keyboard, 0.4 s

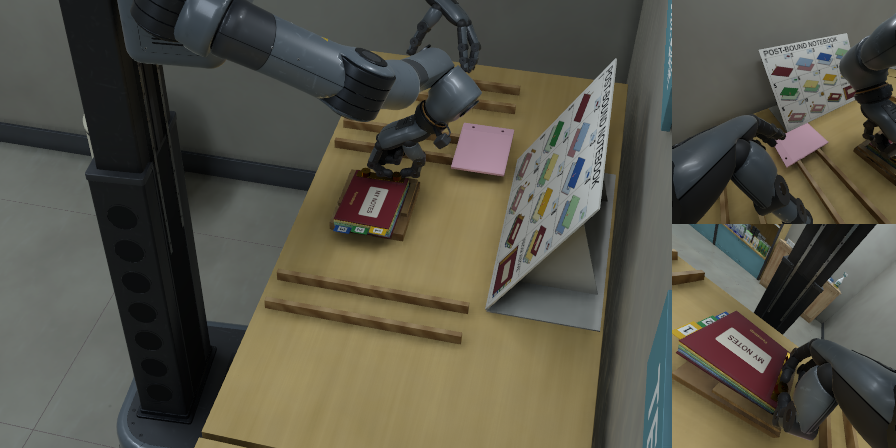R 91 1241 1503, 2 100 -1, -96 2 29, 4, tips 17 31 107, 25 59 107, 6 44 70, -13 40 62. L 186 1130 1736, -25 88 -41, -90 -5 43, 96, tips 17 12 122, 29 -105 124, 6 -107 125, -18 -107 121. Base. Camera 1288, -1 67 74, 100 2 0

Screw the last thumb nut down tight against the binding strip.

R> d3 f1 s2 i1 e44 x4 thumb 0 2 -1 index 0 -3 -1 middle 0 0 -4 ring 0 1 -3
